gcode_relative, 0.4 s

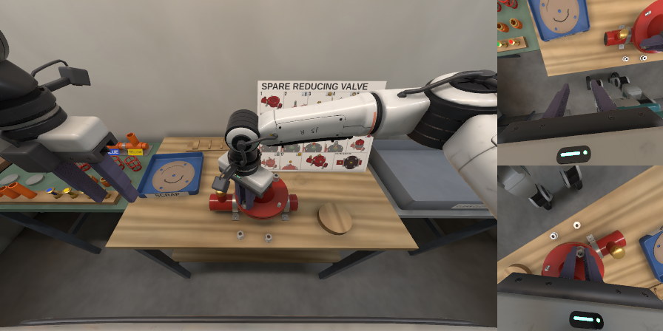R 397 9 125, 0 0 -100, 62 79 0, 18. L 329 270 277, 0 0 -100, 0 -100 0, 55. Base. Head 0 48. Camera 149 0 565, 67 0 -74, 0 -100 0

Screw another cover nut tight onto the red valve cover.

T1 G91 G1 X-0.1 Y0.0 Z-0.3 A0.0 B0.0 C-34.1 S0.1
